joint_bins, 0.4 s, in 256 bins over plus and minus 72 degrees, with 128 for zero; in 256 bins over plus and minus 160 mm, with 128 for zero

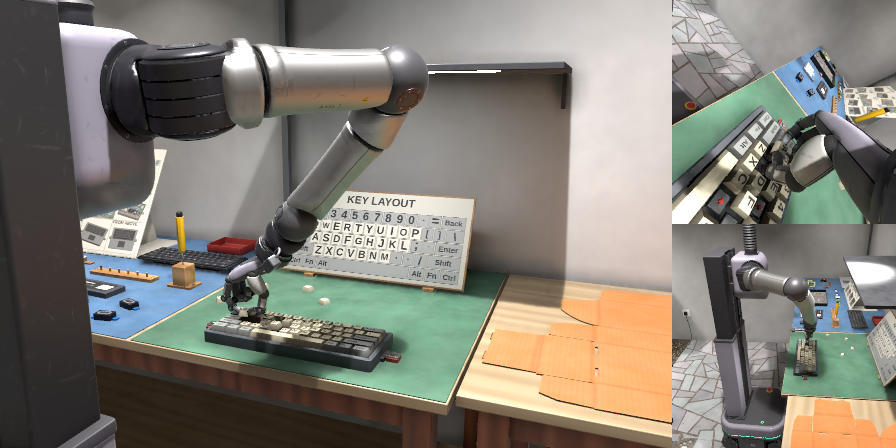R joints 100 41 33 117 -66 -8 -51, 333 -50 35, 0 0 -100, -1 100 0, 6, tips 14 25 90, 15 50 92, 5 37 56, -9 35 50. Torso joints 806. Base. Camera -497 -587 421, 89 39 -22, 40 -92 -1

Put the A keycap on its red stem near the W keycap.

132 119 118 128 128 142 138 0 129 128 128 128 128 128 128 128 128 128 128 128 128 128 128 128
